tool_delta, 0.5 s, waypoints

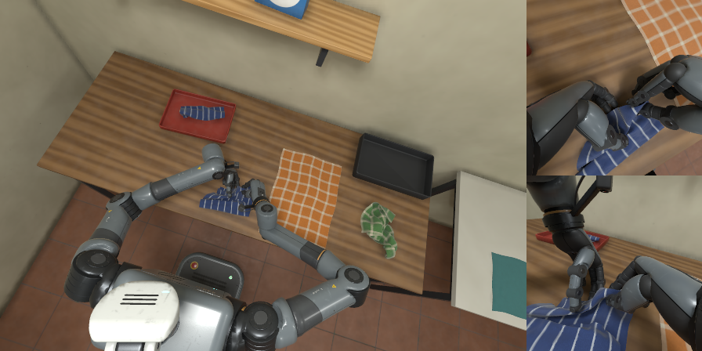R 42 1076 317, -45 87 20, 23 -10 97, 0, tips 16 37 124, 24 50 125, 6 47 125, -14 42 56. L -8 1099 317, 16 65 -75, -29 -69 -66, 58, tips 16 -10 123, 27 -84 125, 6 -84 125, -13 -41 67. Base. Camera 1146, 11 94 33, 99 -11 0

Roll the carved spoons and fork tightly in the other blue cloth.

R499500502496500498500t501511496i500495499m500497498r500500500 L500499499500499501501t500501501i500500500m500500500r500500499 B500500500
